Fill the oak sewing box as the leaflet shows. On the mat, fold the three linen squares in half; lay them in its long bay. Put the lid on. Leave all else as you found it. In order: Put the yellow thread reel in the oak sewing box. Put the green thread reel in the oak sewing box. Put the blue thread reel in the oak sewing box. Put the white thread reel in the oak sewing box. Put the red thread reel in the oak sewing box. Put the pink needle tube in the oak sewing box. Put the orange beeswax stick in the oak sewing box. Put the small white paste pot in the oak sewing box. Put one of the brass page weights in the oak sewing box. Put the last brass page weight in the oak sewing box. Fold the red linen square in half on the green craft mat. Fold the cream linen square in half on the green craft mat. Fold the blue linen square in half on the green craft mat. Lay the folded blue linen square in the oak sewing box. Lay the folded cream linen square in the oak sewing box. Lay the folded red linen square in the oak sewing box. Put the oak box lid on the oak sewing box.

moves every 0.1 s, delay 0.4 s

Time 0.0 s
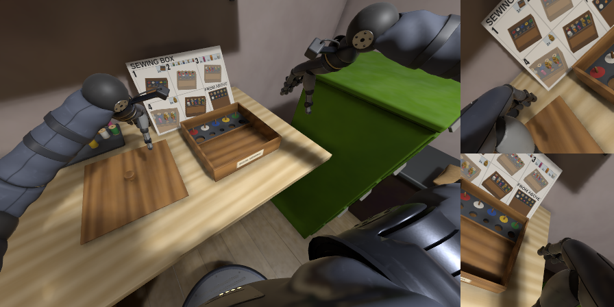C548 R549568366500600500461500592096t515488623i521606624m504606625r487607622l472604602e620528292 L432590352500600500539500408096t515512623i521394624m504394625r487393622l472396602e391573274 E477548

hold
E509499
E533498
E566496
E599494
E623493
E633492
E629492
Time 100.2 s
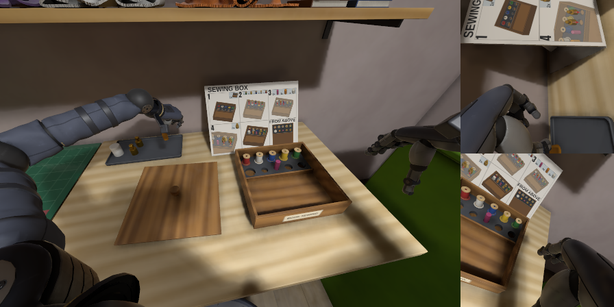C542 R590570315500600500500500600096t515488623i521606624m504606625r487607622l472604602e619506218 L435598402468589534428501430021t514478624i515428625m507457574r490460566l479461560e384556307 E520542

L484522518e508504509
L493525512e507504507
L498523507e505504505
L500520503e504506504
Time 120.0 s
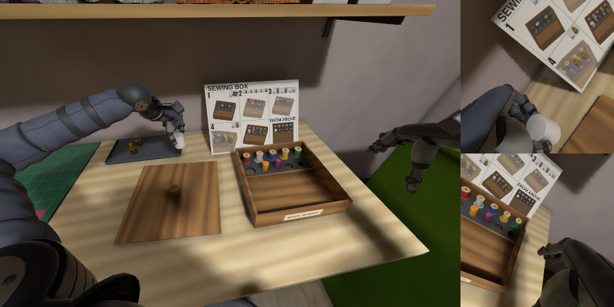C542 R590568315500600499500500600096t515488623i521606624m504606625r487607622l472604602e619506218 L456591373500600500474500404022t515479624i515430625m506455563r490458556l478458551e384558308 E520542

L547500491
L547501491
L547501491
L547501490
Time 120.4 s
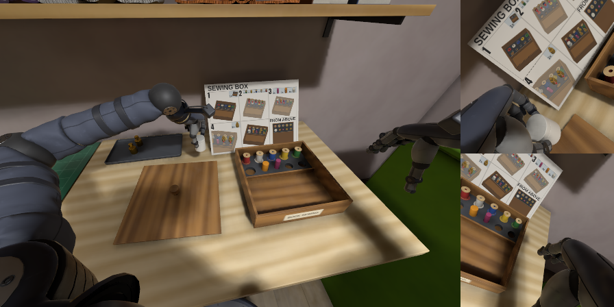C542 R590568315500600500500500600096t515488623i521606624m504606625r487607622l472604602e619506218 L474590370500600500473500404022t515479624i515430625m506455563r490458556l478458551e393558317 E520542

L547501491
L546502491
L544505491e543497513
L533515493e532502508
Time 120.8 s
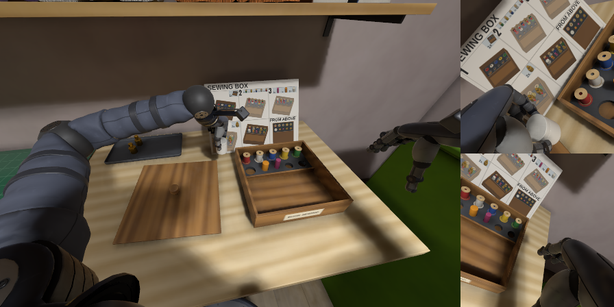C542 R590568316500600500500500600096t515488623i521606624m504606625r487607622l472604602e619506217 L494590366500600500473500404022t515479624i515430625m506455563r490458556l478458551e409558328 E520542

L520526496
L508531498500500500500
L501528500
L499523500
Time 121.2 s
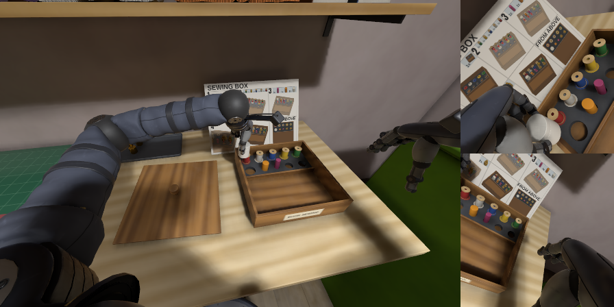C542 R590568316500600500500500600096t515488623i521606624m504606625r487607622l472604602e619506217 L514592362500600500473500404022t515479624i515430625m506455563r490458556l478458551e427559335 E520542

L500518499
L500513499
L500509500
hold
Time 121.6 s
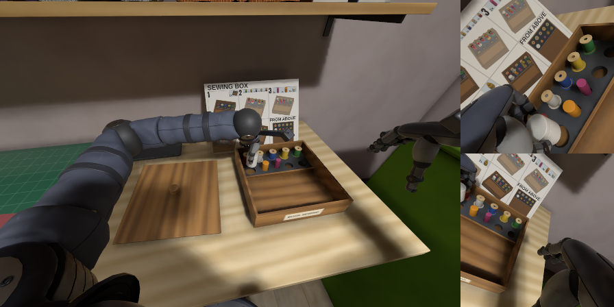C542 R590568315500600499500501600096t515488623i521606624m504606625r487607622l472604602e619506217 L519603361500600500474500404022t515479624i515430625m506455563r490458556l478458551e432564335 E520542

L500501500
hold
hold
L500501500
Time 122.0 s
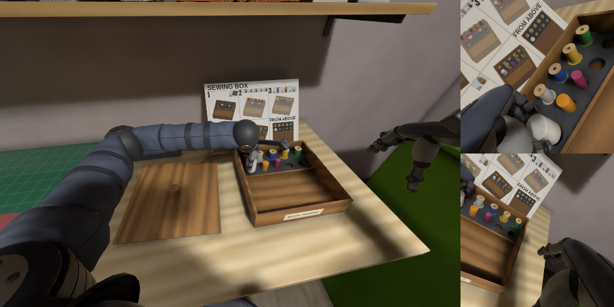C542 R590568316500600500500500600096t515488623i521606624m504606625r487607622l472604602e619506217 L519609361500600500474500404022t515479624i515430625m506455563r490458556l478458551e431567335 E520542

hold
L500502500
L500502500
L500503500
L500503500
L500504500
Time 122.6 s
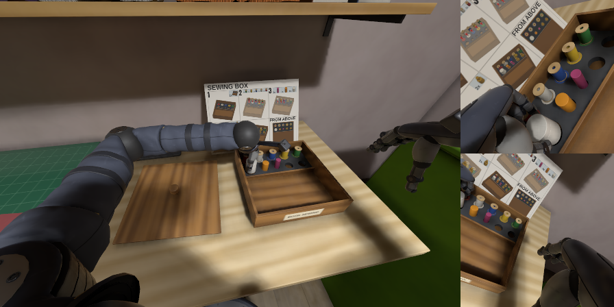C542 R590568316500600500500500600096t515488623i521606624m504606625r487607622l472604602e619506217 L519610361500600500474500404022t515479624i515430625m506455563r490458556l478458551e431568335 E520542

L500504500
L500504500
L500504500
L499503500
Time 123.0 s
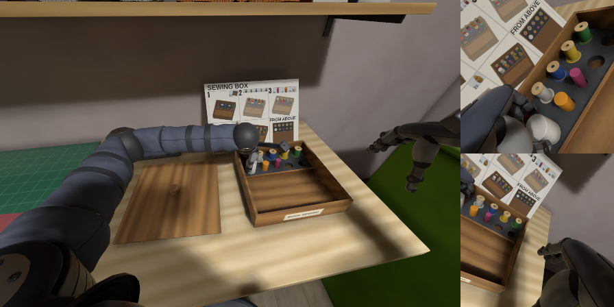C542 R590568316500600500500500600096t515488623i521606624m504606625r487607622l472604602e619506217 L519612361500600500473500404022t515479624i515430625m506455563r490458556l478458551e431568335 E520542

L499502500
L500501500
hold
hold
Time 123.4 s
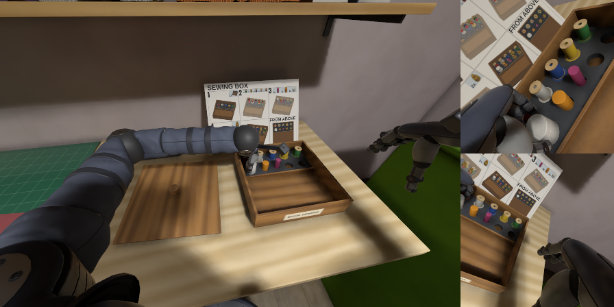C542 R590568316500600500500500600096t515488623i521606624m504606625r487607622l472604602e619506217 L519613361500600500473500404022t515479624i515430625m506455563r490458556l478458551e431569335 E520542

hold
L500500499t501493499i501507499
Lt499500500i500501500
Lt500502500i500499500
Lt500503500i500497500
Lt500503500i500496500
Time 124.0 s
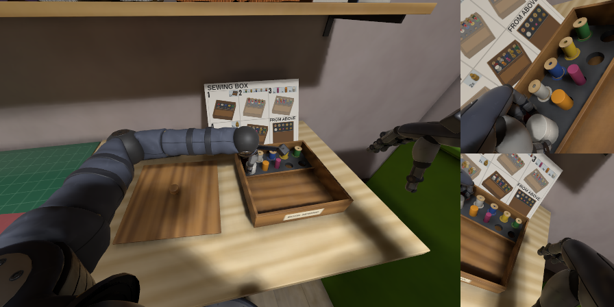C542 R590568316500600500500500600096t515488623i521606624m504606625r487607622l472604602e619506217 L519614361500600500474500404022t515479624i515430625m506455563r490458556l478458551e431570335 E520542

Li500497500
Lt500501500i500497500m500501504r500500503l500501503
Lm500502507r500501504
Lm500501509r501503505l501502506
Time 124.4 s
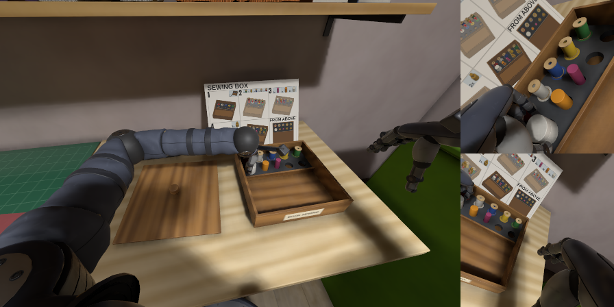C542 R590568316500600500500500600096t515488623i521606624m504606625r487607622l472604602e619506217 L519614361500600500474500404026t515482624i515428625m506455563r490458556l478458551e431570335 E520542

Li500499500r500501505l500501504
Lm500499504r500500504l500500503
Lr500499503l500500502
Lm500500502r500500502
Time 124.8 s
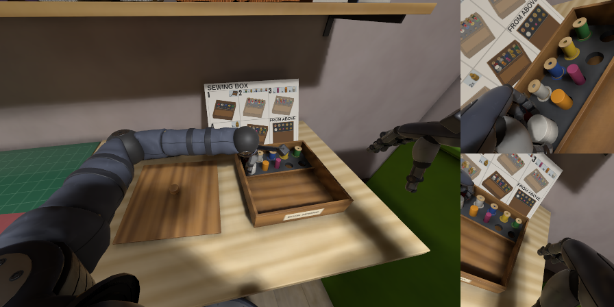C542 R590568316500600500500500600096t515488623i521606624m504606625r487607622l472604602e619506217 L519614361500600500473500404028t515483624i515424625m506457568r490459559l478459553e431570335 E520542

Lr500500502l501500501
Ll501500501
L499501500
hold
hold
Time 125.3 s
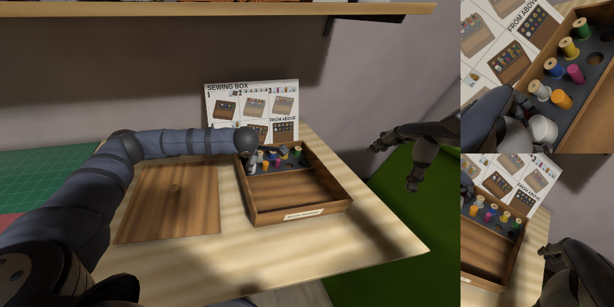C542 R590568316500600500500500600096t515488623i521606624m504606625r487607622l472604602e619506217 L519614361500600500473500404029t515483624i515423625m506457574r490460565l478460558e431570335 E520542

hold
Re501493502 L500494500e501493500
L500487500
L501481500
L500478500
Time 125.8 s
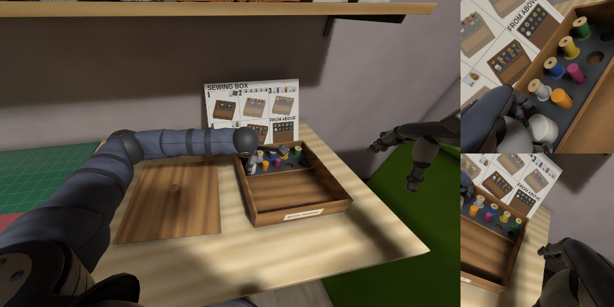C542 R590568316500600500500500600096t515488623i521606624m504606625r487607622l472604602e619506217 L519614361500600500473500404029t515483624i515423625m506457574r490460566l479460559e431570335 E520542

L496470502
L488467504
L472474507t500495500i500505500m500500499r500500499
L458485510t501497500i500503500m499500500r500501500e462490490
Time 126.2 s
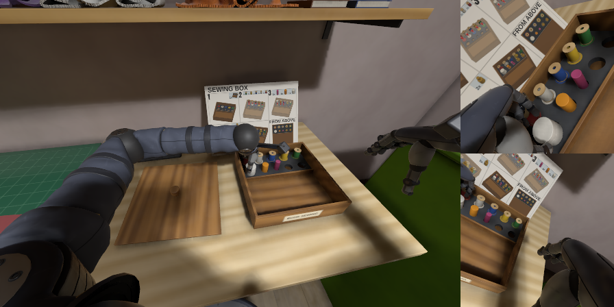C542 R590570315500600499500501600096t515488623i521606624m504606625r487607622l472604602e619506218 L519611361500600500474500404029t515483624i515423625m506457574r490460566l479460559e431569335 E520542

L450494513499501500500t500496500i500504500m500500499r500501500e453494484
L448496513i500501500m500500501r500500501e452495480
L448497513t500497500i500504500m501500500r500499500
L449497513i500502500m500500501
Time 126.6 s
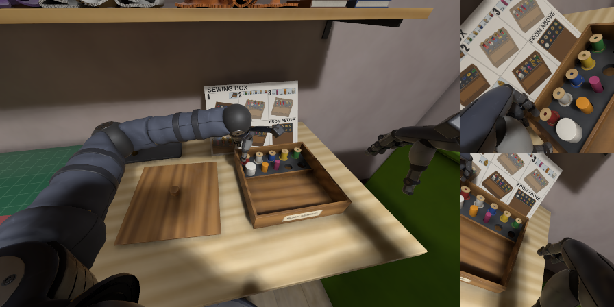C542 R590570316500600500500500600096t515488623i521606624m504606625r487607622l472604602e619506218 L511599363500600500474500404025t515481624i515426625m506457574r490460566l479460559e426564334 E520542

L449496513500501500500t500497499i500504499m500499500
L448497513t500499500i500501500
L448498513500501500500t500497500i500504500m500500499
L449499512t501494499i501507499m500500497r500500497l500500498
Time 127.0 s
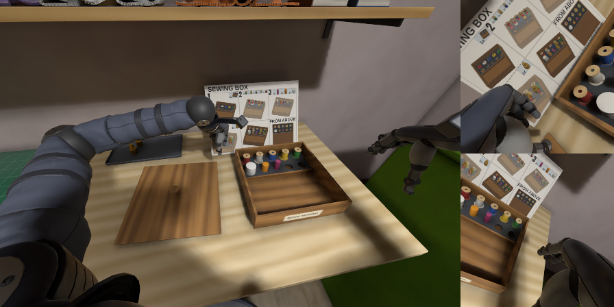C542 R590569315500600499500501600096t515488623i521606624m504606625r487607622l472604602e619506218 L489597369500600500473500404021t515478624i515429625m507457574r490460566l479460559e406561326 E520542

L449500512t500501500i500499500m500500501r500501500l500501501
L449501512r500500501
L448501512t499504501m500500502r500500502
L448501512500501500500
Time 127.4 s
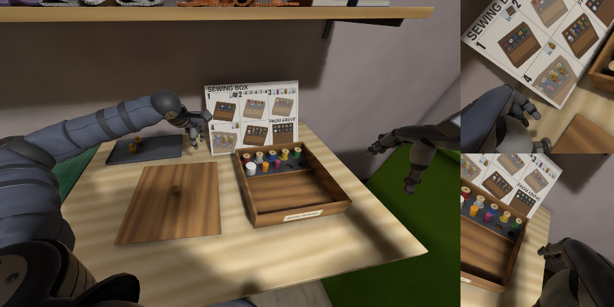C542 R590569316500600500500500600096t515488623i521606624m504606625r487607622l472604602e619506218 L464596375500600500471500404015t515474624i516433625m506456573r490459565l479460559e388560311 E520542

L448502512
L449501513
L449501513
L449502512
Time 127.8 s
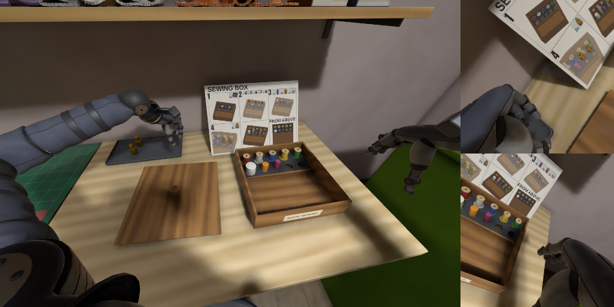C542 R590569316500600500500500600096t515488623i521606624m504606625r487607622l472604602e619506218 L445596380500600500471500404019t515477624i516430625m506456574r490460566l479461560e380558303 E520542

L448502512
L448502512
L450501512500501500500
L452502511
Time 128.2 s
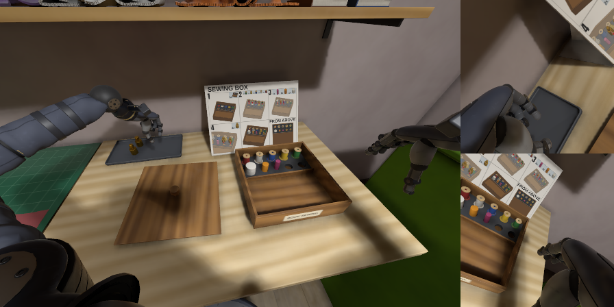C542 R590569316500600500500500600096t515488623i521606624m504606625r487607622l472604602e619506218 L422597385500600499470500405019t515477624i516430625m506456574r490460566l479461560e375557294 E520542

L459507509
L468513507
L482520504
L493524502
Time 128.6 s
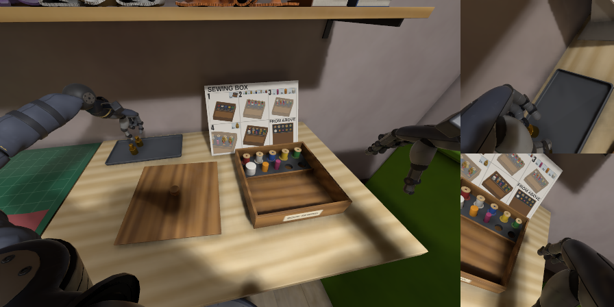C542 R590569316500600500500500600096t515488623i521606624m504606625r487607622l472604602e619506218 L401598391501600499469500405019t515477624i516430625m506456574r490460566l479461560e373556291 E520542

L499523500
L501518500
L501513500
L500510500
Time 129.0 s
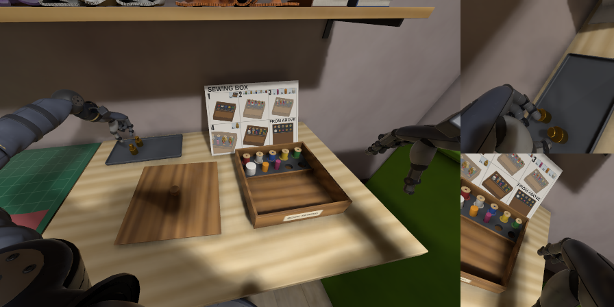C542 R590569316500600500500500600096t515488623i521606624m504606625r487607622l472604602e619506218 L389604393500600499469499405019t515477624i516430625m506456574r490460566l479461560e374557292 E520542

L500509500
L500508500
L500505499
L500502499
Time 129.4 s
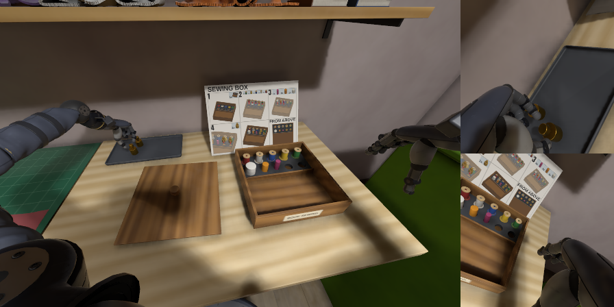C542 R590569316500600500500500600096t515488623i521606624m504606625r487607622l472604602e619506218 L389612393500600499469499405019t515477624i516430625m506456574r490460566l479461560e374558293 E520542

hold
hold
L501500501
L501500502t500495500i499504500
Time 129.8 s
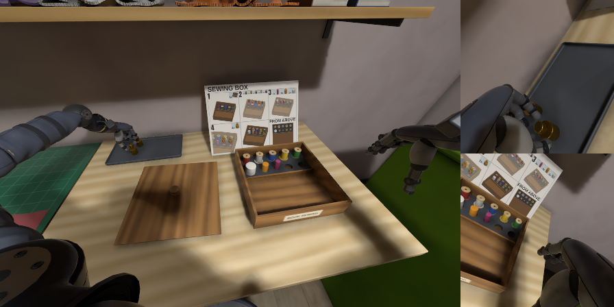C542 R590569315500600500500500600096t515488623i521606624m504606625r487607622l472604602e619506218 L389614393500600499469499405019t515477624i516430625m506456574r490460566l479461560e374558293 E520542

Lt500494500
L500499501i500505500
Lt500495500i500505500
Lt500496500i500505500
Lt500496500i500505500
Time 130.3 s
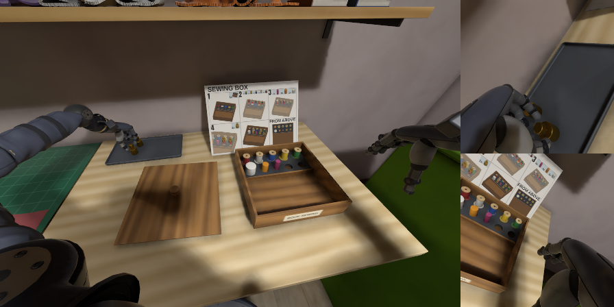C542 R590569315500600500500500600096t515488623i521606624m504606625r487607622l472604602e619506218 L389615394500600499469499405014t515474624i515432625m506456574r490460566l479461560e374559293 E520542

Lt500501500i501505500
Li501505500
Lt500495499i500504499
Lt501487497i501510496m500500498r500500498l500499498
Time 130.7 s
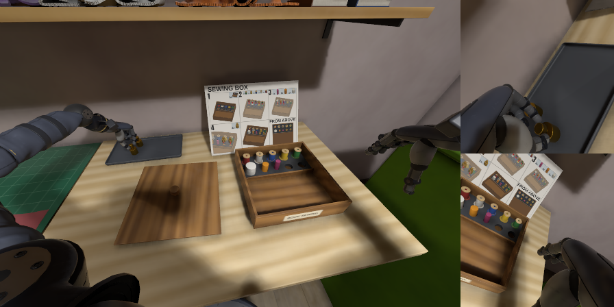C542 R590569316500600500500500600096t515488623i521606624m504606625r487607622l472604602e619506218 L389614394500600499469499405008t515470625i515437626m507456574r490460566l479461560e374559293 E520542

Lt502480494i503517493m500500497r500500497l501500497
Lt502479493i503519492m500500497l501500497
Lt502479493m500500497r500500497l501499497
Lm500500497r500500497l501500497
Lm500500497r500500497l500500498
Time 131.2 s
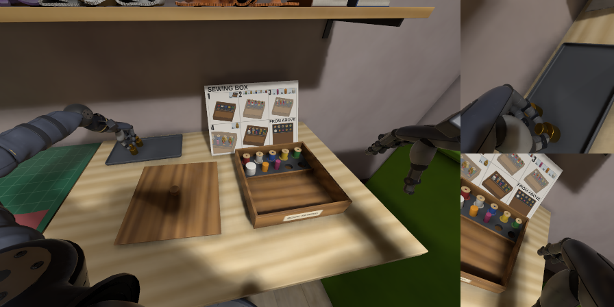C542 R590569316500600500500500600096t515488623i521606624m504606625r487607622l472604602e619506218 L389614394500600499469499405005t515469625i516441625m507456573r490460565l479461559e374559293 E520542

Lm500500497r500500497l500500498
hold
L500499500m500500497r500499497l500499498
L500495500
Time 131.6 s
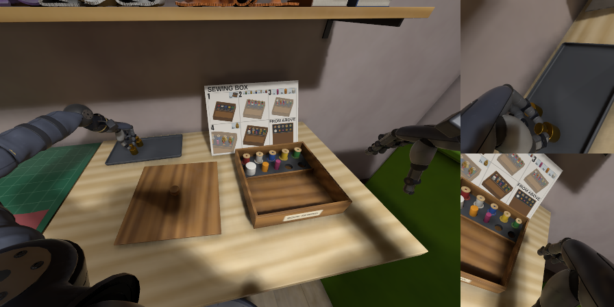C542 R590569316500600500500500600096t515488623i521606624m504606625r487607622l472604602e619506218 L389614394500600499469499405004t515468624i516441625m507456570r490460561l479461555e374559293 E520542

L500489500m500500497l500499498
L500483500m500500497r499499499
L500477499
L500469499
L503464499m500499499r500499499l500499499
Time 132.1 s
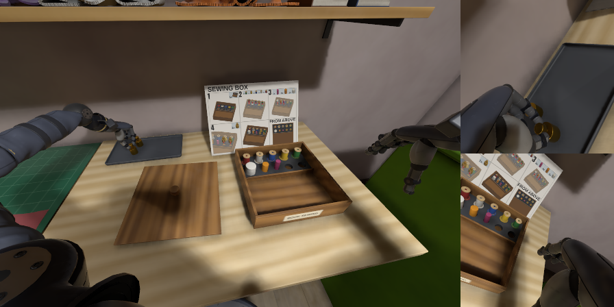C542 R590569315500600499500501600096t515488623i521606624m504606625r487607622l472604602e619506218 L389613394500600499469499405005t515468624i516441625m507456566r491459558l479460552e374558293 E520542

L514466496
L526472493
L537482490
L544492487
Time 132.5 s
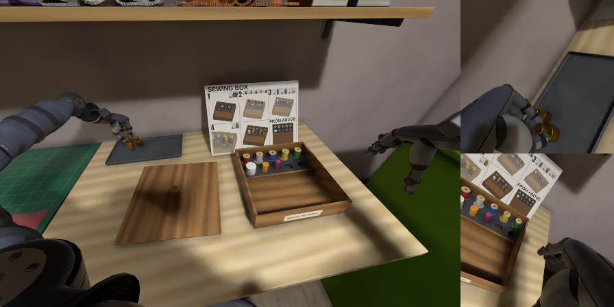C542 R590569315500600499500501600096t515488623i521606624m504606625r487607622l472604602e619506218 L389603394500600499469500405005t515468624i516441625m507456563r490459557l478459551e374557293 E520542

L546498486
L546499487
L546498487
L547498486
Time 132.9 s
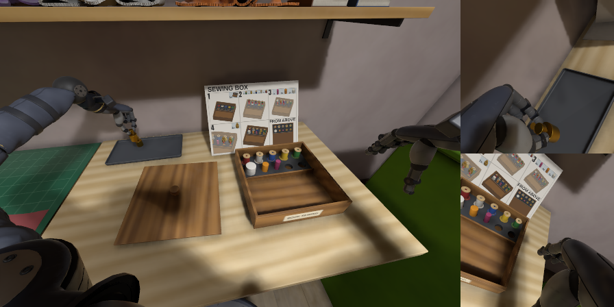C542 R590569316500600499500501600096t515488623i521606624m504606625r487607622l472604602e619506218 L401593390500600500469500405005t515468624i516441625m507455562r490458556l478458551e374556292 E520542

L547498486
L546499486
L546498487500501500500
L546498487e511502519
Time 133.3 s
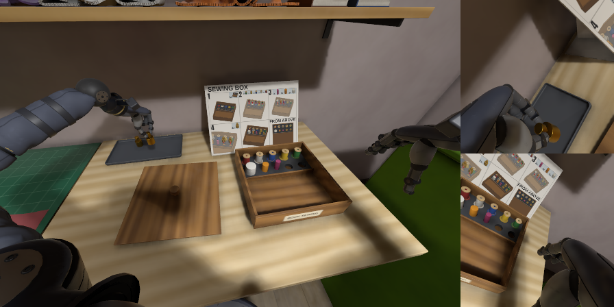C542 R590569315500600499500501600096t515488623i521606624m504606625r487607622l472604602e619506218 L424592384500600500469500405005t515468624i516441625m507455562r490458556l478458551e375557293 E520542

L546498487
L546498486
L546498486
L546498488
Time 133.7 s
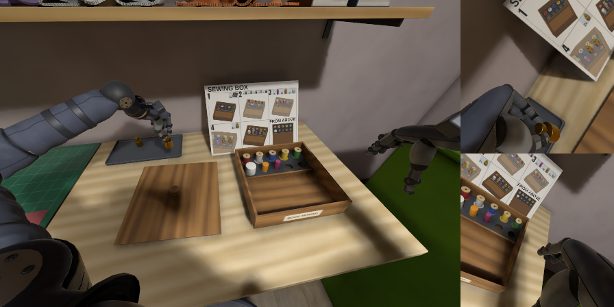C542 R590569315500600499500501600096t515488623i521606624m504606625r487607622l472604602e619506218 L441592379500600500469500405005t515468624i516441625m507455562r490458556l478458551e377558298 E520542

L546499490
L547499493
L548499496
L548500499e536502528
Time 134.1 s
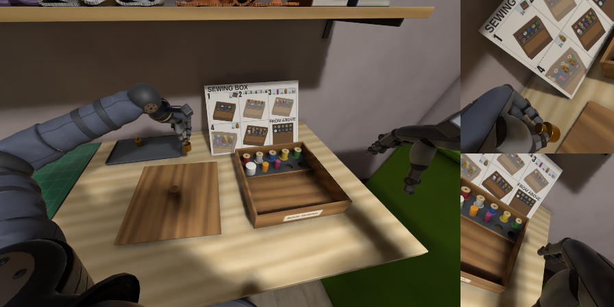C542 R590569315500600500500500600096t515488623i521606624m504606625r487607622l472604602e619506218 L461592373500600500469500405005t515468624i516441625m507455562r490458556l478458551e384560307 E520542

L548500500
L548499499
L548500499501500500500
L547500500
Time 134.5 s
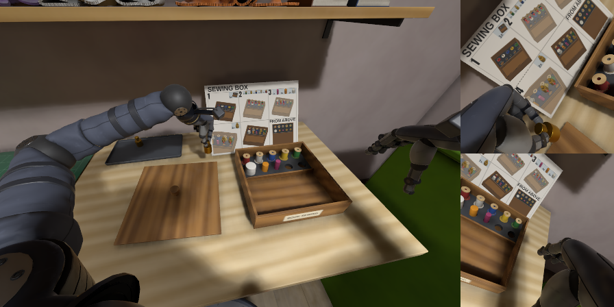C542 R590569315500600500500500600096t515488623i521606624m504606625r487607622l472604602e619506218 L481592370500600499469499405005t515468624i516441625m507455562r490458556l478458551e397563320 E520542

L547500500
L547499499e543498513
L548499499e545495511
L548500499
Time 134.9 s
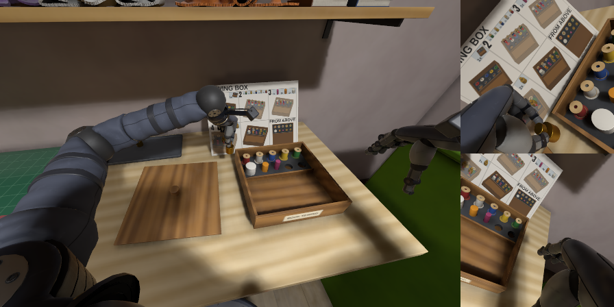C542 R590569315500600500500500600096t515488623i521606624m504606625r487607622l472604602e619506218 L502592370500600500469500405005t515468624i516441625m507455562r490458556l478458551e414564330 E520542

L548500499
L547500499
L547499500
L547499499
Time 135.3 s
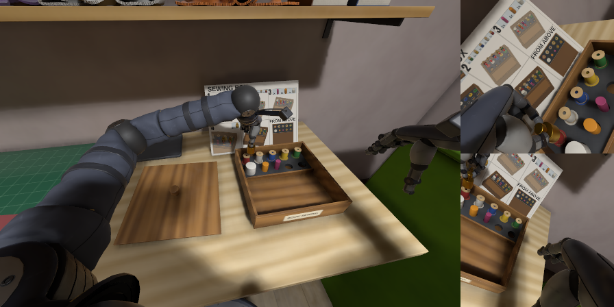C542 R590569315500600499500501600096t515488623i521606624m504606625r487607622l472604602e619505218 L522592370500600500469500405005t515468624i516441625m507455562r490458556l478458551e434563336 E520542

L547499499e546492494
L547500499e546491491
L547500500
L546502499
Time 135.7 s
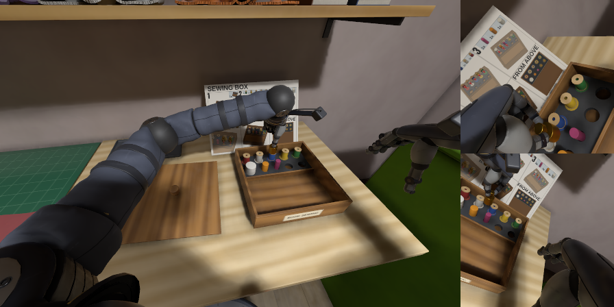C542 R590569315500600500500500600096t515488623i521606624m504606625r487607622l472604602e619506218 L543592370500600499469499405005t515468624i516441625m507455562r490458556l478458551e454562337 E520542

L539509499e538493485
L529517500e527491488
L515522501e513494494
L504524501
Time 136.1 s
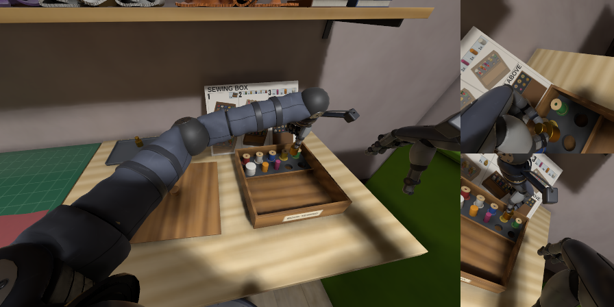C542 R590570315500600499500501600096t515488623i521606624m504606625r487607622l472604602e619506218 L563593370499600499469499405005t515468624i516441625m507455562r490458556l478458551e474560333 E520542

L499523501
L499518500
L500512500
L500508500
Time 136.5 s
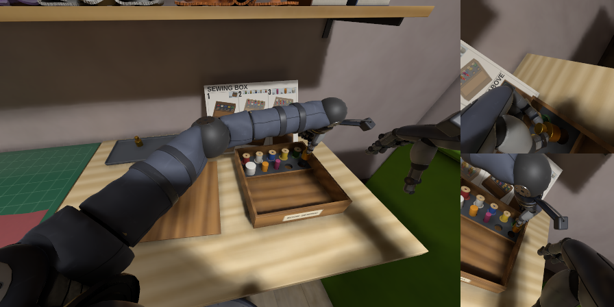C542 R590569316500600500500500600096t515488623i521606624m504606625r487607622l472604602e619505218 L574600369499600500469500405005t515468624i516441625m507455562r490458556l478458551e487556328 E520542

L499504500
hold
hold
hold
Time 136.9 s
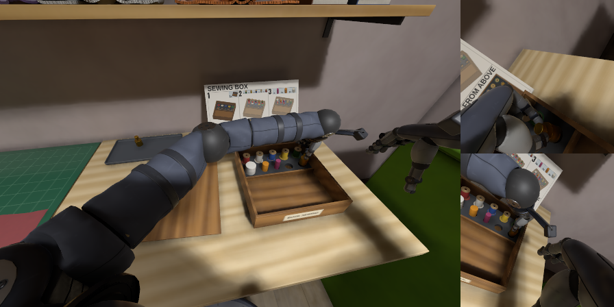C542 R590569316500600500500500600096t515488623i521606624m504606625r487607622l472604602e619506218 L574608370500600500469500405005t515468624i516441625m507455562r490458556l478458551e487560327 E520542

L500499500
L500500501
L500501501
L500502500
L500503499
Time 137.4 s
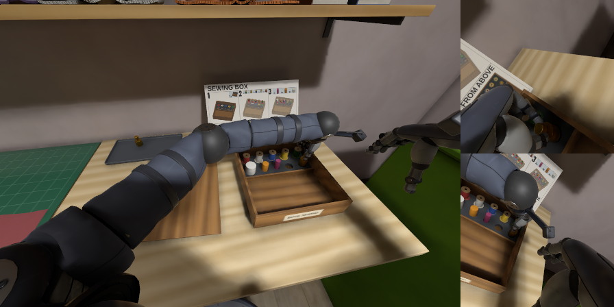C542 R590569315500600500500500600096t515488623i521606624m504606625r487607622l472604602e619506218 L574609370500600500469500405005t515468624i516441625m507455562r490458556l478458551e486561327 E520542

L500504499
L500504500
L500504500
L500504500
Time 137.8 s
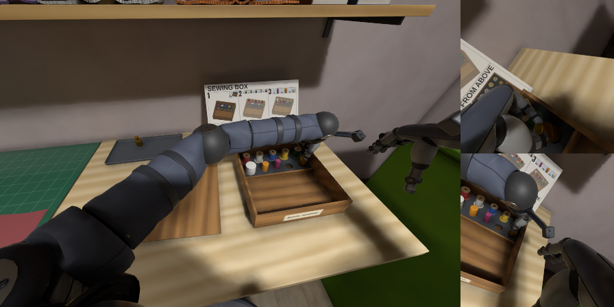C542 R590569315500600499500501600096t515488623i521606624m504606625r487607622l472604602e619506218 L574609370500600500469500405005t515468624i516441625m507455562r490458556l478458551e487561327 E520542

hold
L499500499
hold
Li503518493r500499500
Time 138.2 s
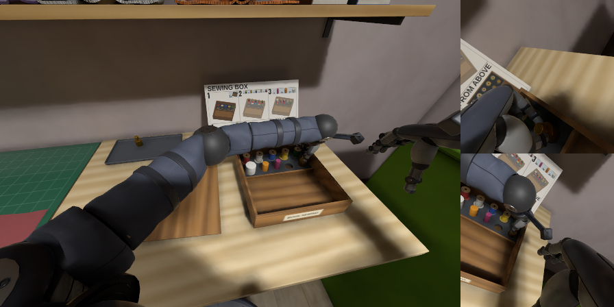C542 R590569315500600500500500600096t515488623i521606624m504606625r487607622l472604602e619506218 L574611370500600500469500405005t515468624i516441625m507455562r490458556l478458551e487562327 E520542

L500499500
L500500500t501484494i502514495
L500500500t500495499i501505499
Lt500501500i500499500r500501500
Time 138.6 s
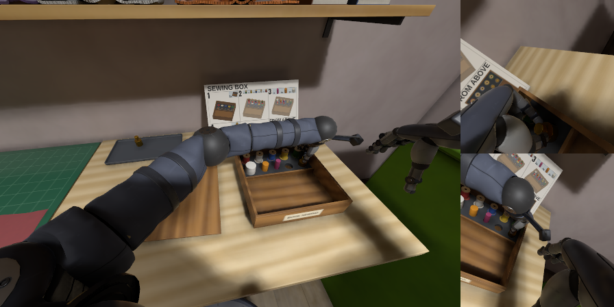C542 R590569315500600500500500600096t515488623i521606624m504606625r487607622l472604602e619506218 L574612370500600500469500405005t515468624i516441625m507455562r490458556l478458551e487563327 E520542

Lt501502500i500498499
Lt501503500i500497500
Lt500504500i499496500
Lt500504500i499495500m500501505r500501504l500501503
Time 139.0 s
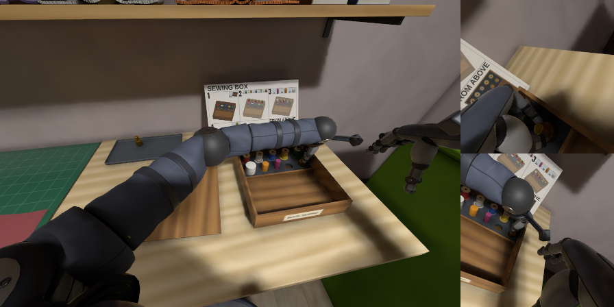C542 R590569315500600500500500600096t515488623i521606624m504606625r487607622l472604602e619506218 L574613370500600500469500405006t514468624i516440626m507455562r490457556l478458551e487563327 E520542

Lm500501504
Lt500501500i500497500m499501508r500501507l501502506
Lm499500505l500501503
Lr500501504
